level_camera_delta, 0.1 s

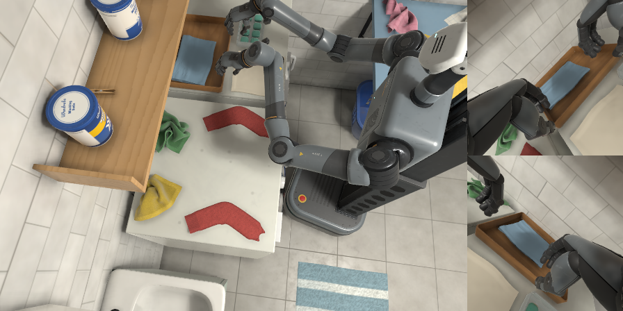R 12 1101 949, -10 100 0, -99 -10 4, 28, tips 17 25 123, 26 69 124, 6 69 124, -15 69 121. L -17 1103 758, -9 100 3, 93 9 -37, 28, tips 17 -25 124, 26 -69 125, 6 -69 125, -15 -70 121. Base. Camera 2095, 0 94 33, 100 0 0

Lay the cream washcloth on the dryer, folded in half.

R504507496501497499501t500500500i500500500m500500500r500500500 L505507501500501499501t500500500i500500500m500500500r500500500 B500500500
